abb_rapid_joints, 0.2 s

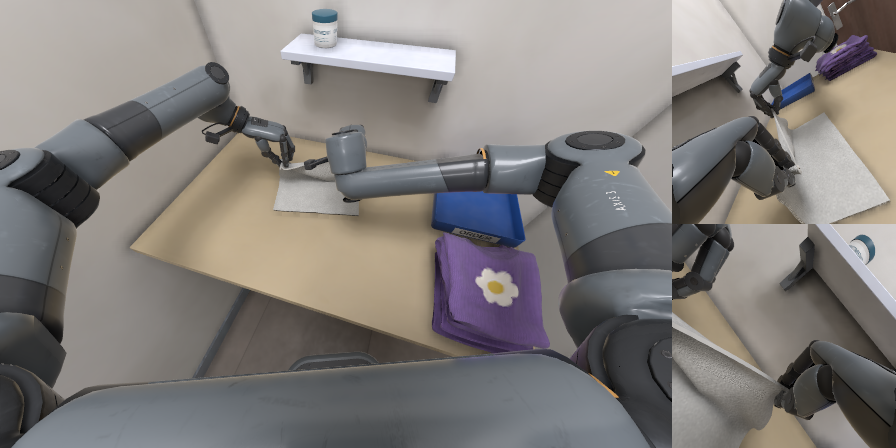R joints 74 49 -87 108 19 -82 92, 652 -89 117, 34 -25 -91, 93 -7 36, 0, tips 15 39 124, 24 51 125, 6 53 127, -13 48 121. L joints 73 48 -66 65 131 -67 -68, 653 107 105, -4 -22 -97, -4 97 -22, 0, tips 16 -34 124, 24 -50 125, 6 -51 124, -13 -48 121. Torso joints 593. Base. Head -4 55. Camera 122 -5 537, 57 -4 -82, -7 -100 0
T_ROB_R: MoveAbsJ [73.8,49.0,-87.4,107.5,19.0,-81.7,92.2], vmax, fine, tool0;
T_ROB_R: g_MoveTo 0.0;
T_ROB_R: Set_thumb [15.2,38.6,123.7];
T_ROB_R: Set_index [23.8,50.7,125.0];
T_ROB_R: Set_middle [5.6,53.3,126.6];
T_ROB_R: Set_ring [-12.6,47.8,121.0];
T_ROB_L: MoveAbsJ [72.9,48.4,-65.5,64.6,131.4,-67.3,-67.8], vmax, fine, tool0;
T_ROB_L: g_MoveTo 0.0;
T_ROB_L: Set_thumb [15.9,-34.4,123.8];
T_ROB_L: Set_index [23.8,-50.3,124.9];
T_ROB_L: Set_middle [5.6,-51.5,123.6];
T_ROB_L: Set_ring [-12.6,-47.8,121.2];
Set_torso [593.4];
Set_base [0.0,0.0,0.0];
Set_head [-4.0,54.9];

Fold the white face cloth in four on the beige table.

T_ROB_R: MoveAbsJ [72.9,48.8,-88.1,107.7,16.2,-82.0,93.6], vmax, fine, tool0;
T_ROB_R: Set_thumb [23.2,79.6,100.4];
T_ROB_R: Set_index [21.8,24.3,111.1];
T_ROB_R: Set_middle [5.6,37.3,117.7];
T_ROB_R: Set_ring [-13.1,48.5,121.0];
T_ROB_L: MoveAbsJ [72.5,48.7,-65.5,65.4,131.3,-66.8,-67.9], vmax, fine, tool0;
T_ROB_L: Set_thumb [22.3,-76.0,102.0];
T_ROB_L: Set_index [21.6,-24.6,111.3];
T_ROB_L: Set_middle [5.6,-41.1,118.1];
T_ROB_L: Set_ring [-12.3,-47.8,121.2];
